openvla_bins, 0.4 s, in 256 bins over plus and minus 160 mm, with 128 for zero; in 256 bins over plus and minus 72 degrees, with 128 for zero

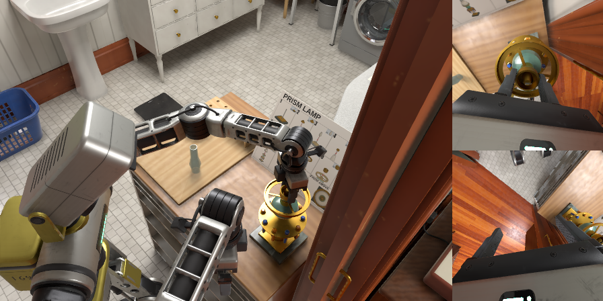R -5 238 792, 0 66 75, -5 -75 66, 110. L 177 118 1063, 2 66 75, 22 73 -65, 44. Base. Camera 1151, 0 -66 -75

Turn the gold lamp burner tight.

128 128 128 128 128 128 255 128 129 127 128 189 197 74 128 128 128
